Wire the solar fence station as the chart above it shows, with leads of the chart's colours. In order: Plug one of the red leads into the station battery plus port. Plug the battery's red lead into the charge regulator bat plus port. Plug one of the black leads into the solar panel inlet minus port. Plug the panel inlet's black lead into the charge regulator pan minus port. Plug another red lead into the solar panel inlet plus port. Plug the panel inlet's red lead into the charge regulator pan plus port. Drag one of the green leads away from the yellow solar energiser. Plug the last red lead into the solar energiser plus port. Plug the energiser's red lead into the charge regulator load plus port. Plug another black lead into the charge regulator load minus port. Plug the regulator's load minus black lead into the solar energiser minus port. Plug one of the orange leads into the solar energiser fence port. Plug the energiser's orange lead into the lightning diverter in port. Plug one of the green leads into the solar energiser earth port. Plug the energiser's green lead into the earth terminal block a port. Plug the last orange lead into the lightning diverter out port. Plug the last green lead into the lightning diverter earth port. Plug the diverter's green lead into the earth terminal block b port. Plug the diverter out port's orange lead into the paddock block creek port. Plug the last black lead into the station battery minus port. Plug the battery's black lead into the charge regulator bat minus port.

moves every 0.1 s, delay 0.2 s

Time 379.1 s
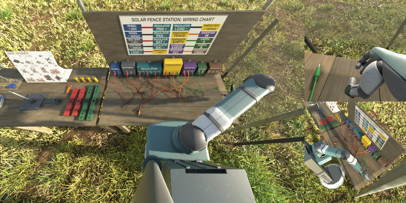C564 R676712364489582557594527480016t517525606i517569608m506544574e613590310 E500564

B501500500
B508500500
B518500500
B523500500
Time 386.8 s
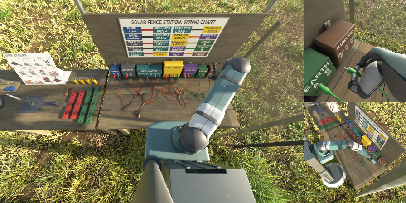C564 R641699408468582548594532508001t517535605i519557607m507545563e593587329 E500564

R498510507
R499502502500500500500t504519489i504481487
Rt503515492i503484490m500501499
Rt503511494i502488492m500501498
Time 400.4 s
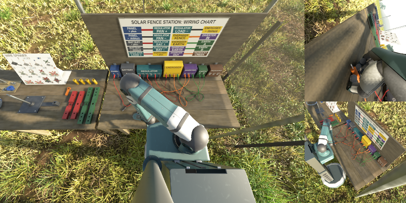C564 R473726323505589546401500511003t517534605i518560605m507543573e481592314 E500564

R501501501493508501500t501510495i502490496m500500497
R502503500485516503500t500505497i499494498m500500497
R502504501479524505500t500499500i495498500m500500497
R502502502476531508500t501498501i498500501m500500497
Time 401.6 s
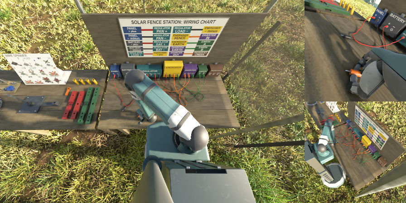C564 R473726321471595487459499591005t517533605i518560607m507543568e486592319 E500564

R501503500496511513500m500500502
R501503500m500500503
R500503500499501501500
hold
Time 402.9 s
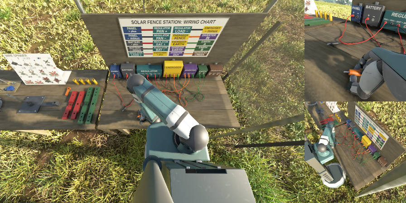C564 R473726321446584490482500598005t518532606i518561608m507544571e485602321 E500564

Rt503522487i505480486
R500498499i504480487m500500497
R500493500t502521488m500500497
R493480508501501501500t502519489i504482489m500500497
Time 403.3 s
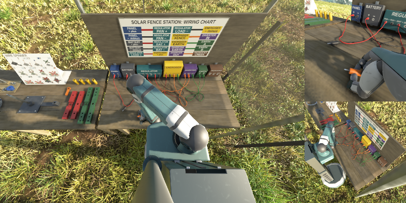C564 R473726321446584490482500598001t518535605i519558606m507544568e485602321 E500564

R483464520502501502500t501515492i503485491m500500497
R479455532502503503500t501511495i502488494m500500497
R481452540502505503500t500508496i502490495m500501498
R488454546501507502500
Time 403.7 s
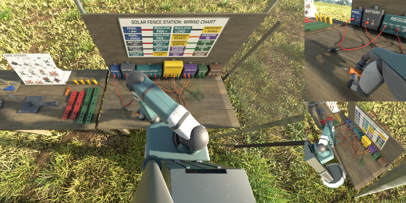C564 R469718324445583491483499598000t518536605i518558607m507544564e487593320 E500564

R496456551501509502500
R505461554500511501500
R513465556500512501500
R521470557499513500500
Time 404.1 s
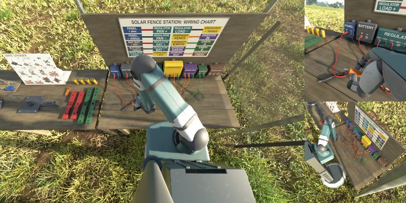C564 R464699343442581498492497600002t518535606i519558607m507545562e497571319 E500564

R528474557499513500500
R535478555498514500500t500511495i502489494
R540481553498514500500t501513493i503487492
R544483551498514500500t501516492i503485491
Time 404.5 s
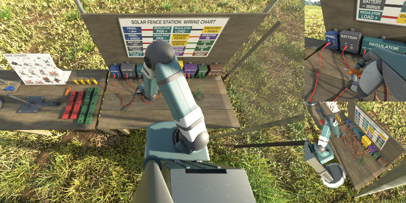C564 R470687364441581506508498600002t518535606i519558607m507545562e511560319 E500564

R548485549497514500500t501518490i504483489
R552488546497514500500t501520488i504482487
R555489542497514500500t502521487i505480486
R558491539497514500500
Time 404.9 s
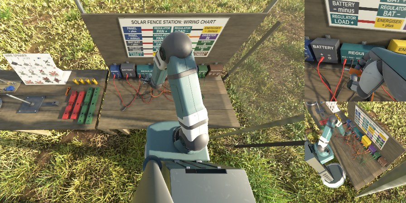C564 R488679388444581516530502595001t518535605i519558607m507545562e524556321 E500564

R561492536497514500500t503522487i505479486
R562494532497514500500
R564495529497514500500
R566496526497514500500
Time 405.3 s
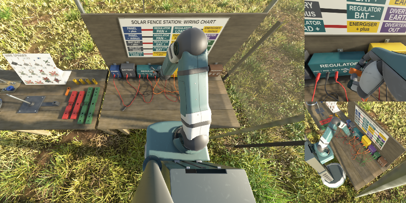C564 R511675404447582523549507587000t518536605i519558606m507545562e535555324 E500564

R567496523497514501500
R567497519496514501500
R569499515496513501500
R570500512497513501500
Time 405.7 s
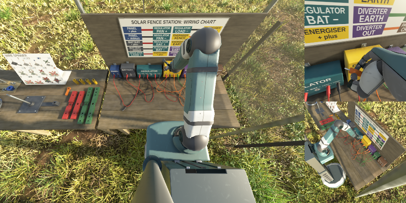C564 R537673415451582529565511575000t518536605i519558607m507545562e546556326 E500564

R570501509497513501500
R570502505497513501500
R570504501497513501500t501519488i504481487
R570505498497513501500t501519489i504481488
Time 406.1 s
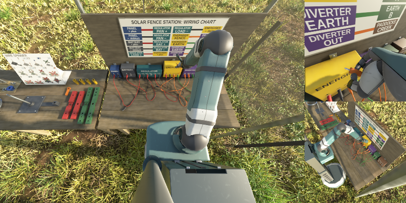C564 R565673421456583534578517561000t518536605i519558607m507545562e558559327 E500564

R570506496497513502500i504481487
R569508492497513502500t502517490i504482488
R568509489497512502500t501516491i503483489
R568511486497512502500t501513494i503486492m500501499
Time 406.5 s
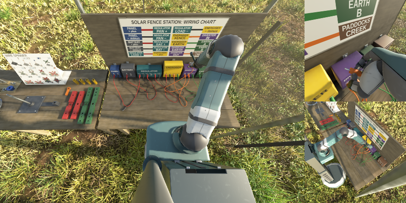C564 R594675421460584538587521544000t518536605i519558607m507545562e570563328 E500564

R567513483497512502500t500509496i502489494
R566515480497512502500t500511495i502488493
R564518478498512502500t500510495i502489494m500500501
R562522476498511502500
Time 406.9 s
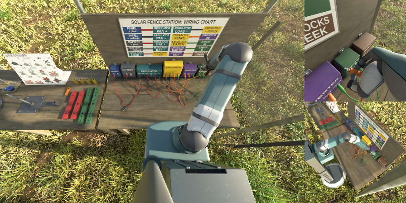C564 R621680416464584541593526527002t518535606i518558607m507546561e582570327 E500564

R559526474498511502500
R555531474498510502500t500512494i502488493
R549539475498510502500
R536543480498507502500t500510495i502489494
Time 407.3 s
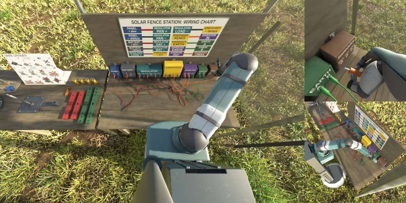C564 R646689406468584543595530511002t518535606i518558607m507546562e594579325 E500564

R521541488499504501500t500512494i503488493
R509529495t500514492i503486491
R503514497t500510495i501489494
hold
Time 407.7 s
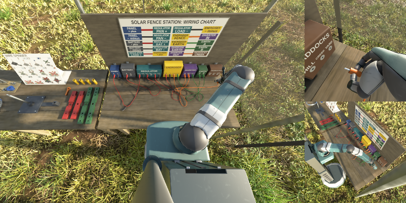C564 R661705399470585544594533500002t518535606i519558607m507546562e603595324 E500564

R501499499
hold
hold
hold
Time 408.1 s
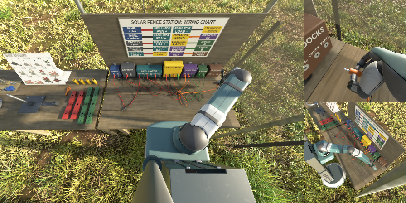C564 R662709398471585544594533500002t518535606i518558607m507546562e604598324 E500564

B505500500
B518500500
B532500500
B538500500
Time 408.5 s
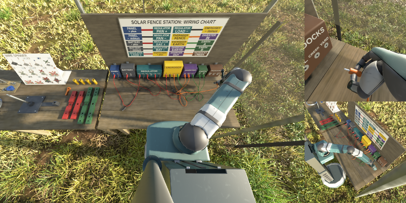C564 R662709398471585545594533500002t518535606i518558607m507546562e604598324 E500564

B531500500
B516500500
hold
hold
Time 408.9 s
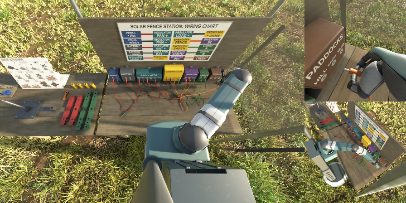C564 R662709397471585544594533500002t518535606i518558607m507546562e604598322 E500564

hold
hold
hold
hold
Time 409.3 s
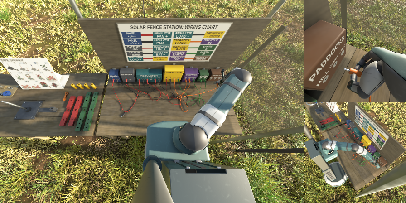C564 R662709398471585544594533500002t518535606i518558607m507546562e604598324 E500564

R499501503500503503500
R499503506499507507500
R499503509498511510500
R498503510498512511500t501512494i503488493
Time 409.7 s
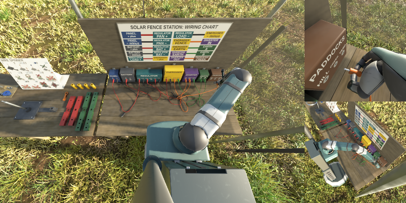C564 R662709398470584545594534498002t518535606i518558607m507546562e604598324 E500564

R498503510498511510500t501514492i503486491
R498503508498509507500t501517491i503484490
R499502505499506504500t502519489i503483488
Rt503521488i504481487
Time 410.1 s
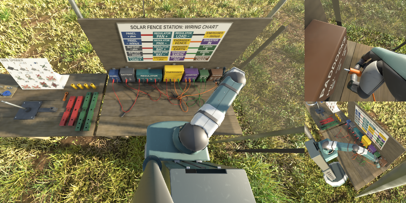C564 R661710402466581547588545484002t518535606i519558607m507546562e603605326 E500564

Rt502517491i503484490
Rt501513493i502487492m500500499
Rt501510495i502490494
hold
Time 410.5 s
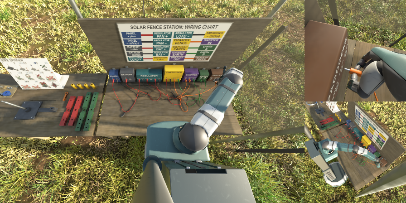C564 R661711404465580549584550477001t517535606i519557607m507546562e603608326 E500564

hold
hold
hold
R500499500500499499500
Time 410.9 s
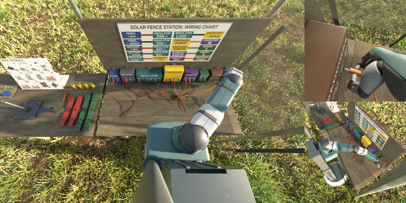C564 R661711404466580549584550477002t517535606i518558607m507546562e603608326 E500564

R500499503
R500499506500499500500
R500500506m500500501
R501500504
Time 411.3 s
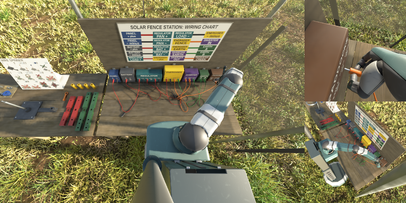C564 R661710404465580549584549479002t518535606i519558607m507546561e603608326 E500564

Rt501512494i502488493
R501497502t501514493i503486492
R501496502t502516491i503484490
R502495503t502518489i503482488
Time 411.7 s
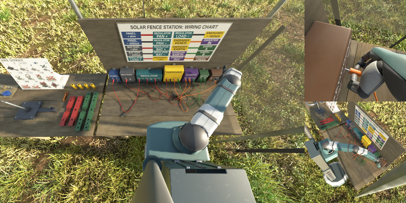C564 R661711405465580548584549479002t518535606i520558607m507546562e603610327 E500564

Rt503520488i504481487
Rt503522486i505479485
hold
hold
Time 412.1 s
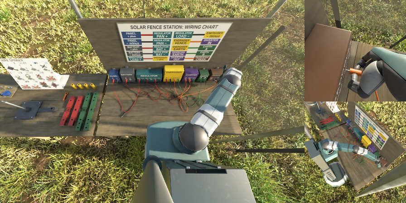C564 R661710406465580548584550479001t517536606i519557607m507546562e603610327 E500564

R500498504
R501497507
R501497509500499499500
R501498510
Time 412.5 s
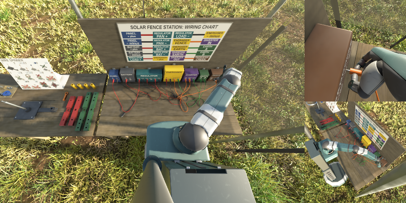C564 R661710406465580548584550478000t517536605i519557607m507546562e603610327 E500564

R501497512501499499500
R500498511500499500500
hold
R500498506
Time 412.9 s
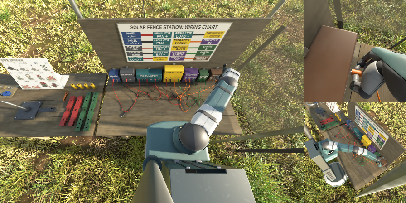C564 R662710409465580548584550479000t513537605i519557607m507546562e602614328 E500564

Rt507521486i504480486m500499501
hold
hold
R501498501t504511494i502489494
R500498497t500499500i500499500m500501500
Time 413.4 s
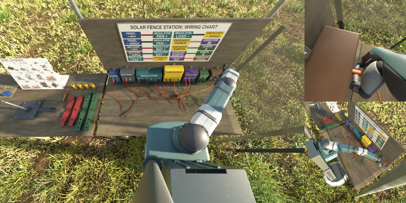C564 R662709410464580548584550479000t513537605i519558607m507546562e602616328 E500564

R500498497t499498500i499502500m500501500
R500497498500500500500t499496501i499503499
R501494495t500491501i499508499m500499503
R504489491500501500500t502491501i498509499m500498507
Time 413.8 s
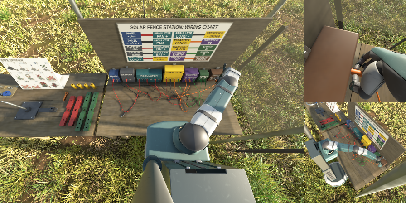C564 R662709409465580548585549480003t514535606i519560608m507546562e602613327 E500564

R507480488500502500500t503494501m500499506
R505472487500501500500t503498500i499502500m499500506
R494467487498494498500m499499505
R481468485496486497500m500499504
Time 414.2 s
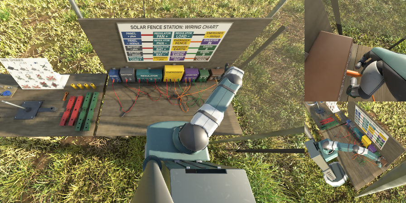C564 R663705406465580548584549478016t515526607i517569607m507545568e603607326 E500564

R467477482495481496500m500499503
R457488480495478496500
R448496478494476496500
R444500477494475496500
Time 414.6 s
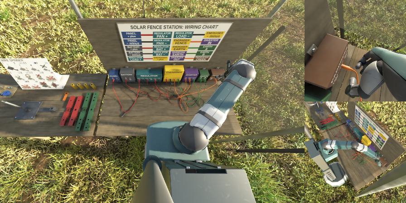C564 R656693399462584539589545490016t517526606i517569607m506544573e601588323 E500564

R441503477495475496500
R441505477495475496500
R440507478495475496500
R440508478495474496500
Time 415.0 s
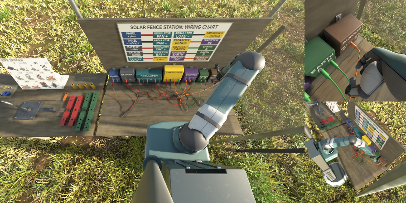C564 R634692389458589519590539519016t517526606i517569607m506543574e592572322 E500564

R440509478496474496500
R441509479496473495500
R441510479496472495500
R440511479496471495500
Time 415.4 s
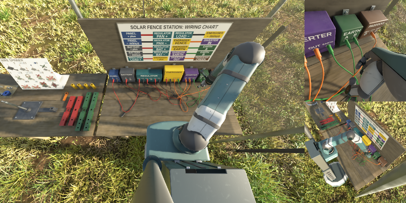C564 R609696378461592498580535549016t517526606i517569607m506543574e583564322 E500564

R440512480496469495500
R442513481496467495500
R452511484496469495500
R464509488497474495500
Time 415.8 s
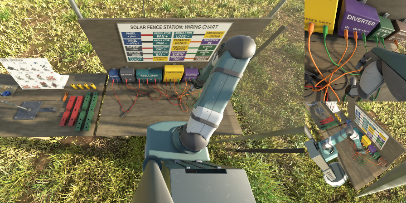C564 R589699370471594481560533573016t517526606i517569607m506543574e573560324 E500564

R480505494498485497500
R492502499
R498500501500500500500
R499500501500500500500
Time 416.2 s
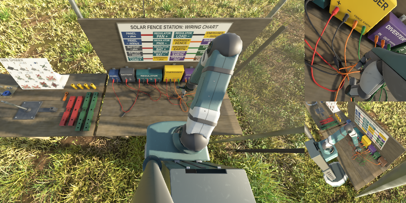C564 R572704363490594468527534590016t517526606i517569607m506543574e565561327 E500564

hold
R497499499
R485496496503499500500
R469493492505498500500
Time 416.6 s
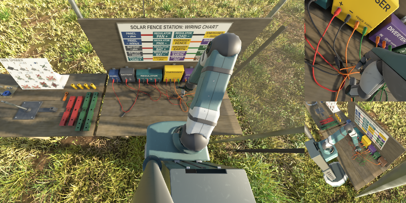C564 R571704363490594467526534590016t517526606i517569607m506543574e565561327 E500564

R452493488506494501500
R440496485506491502500
R435498484506488502500
R433499484506487503500
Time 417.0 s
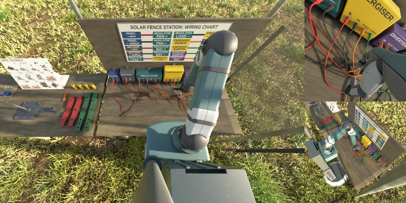C564 R560702361491596472522529593016t517526606i517569607m506543574e558558327 E500564

R432500483506486503500
R431501483505486504500
R431502483504485504500
R431502483504485505500
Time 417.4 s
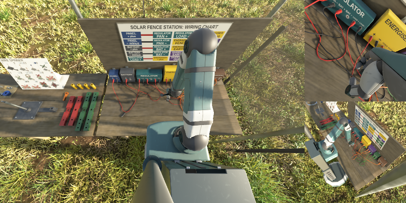C564 R537701355493597479507522597016t517526606i517569607m506543574e541557326 E500564

R431502482504485505500
R431503482504485505500
R431504482503486506500
R431504481503487506500
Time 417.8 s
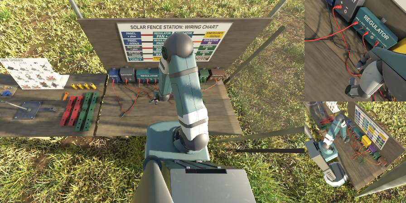C564 R506702348491598484482514597016t517526606i517569607m506543574e522559324 E500564

R431505481502487507500
R432506481502488507500
R432508481502489507500
R435510480501491508500
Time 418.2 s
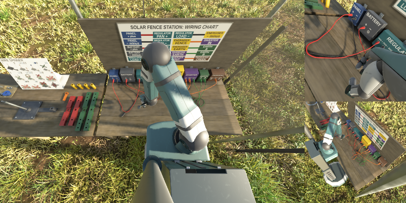C564 R479704341487598486462508592016t517526606i517569607m506543574e505563318 E500564

R445512481501493508500
R458512485501496507500
R476508491500498504500
hold
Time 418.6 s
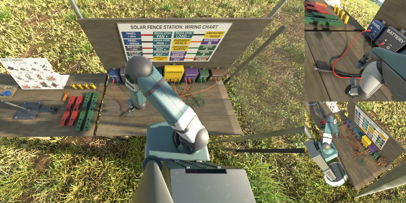C564 R454708334479597486450502586016t517526606i517569607m506543574e491570311 E500564

hold
hold
R492505494500498500500
R484511487500495500500
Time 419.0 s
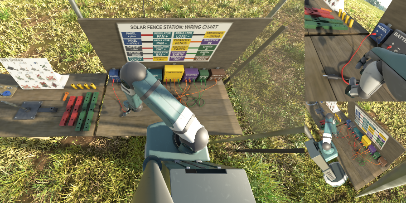C564 R447710332476596485448500585016t517526606i517569607m506543574e488573309 E500564

R479521483500494500500
R479529483500494500500
R486529489
R494524495500498501500
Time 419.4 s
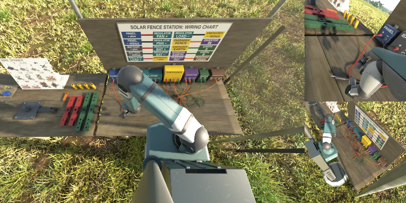C564 R442714328477596484443500582016t517526606i517569607m506543574e483577308 E500564

R499516498
R500510499
R500505500500500500500
hold
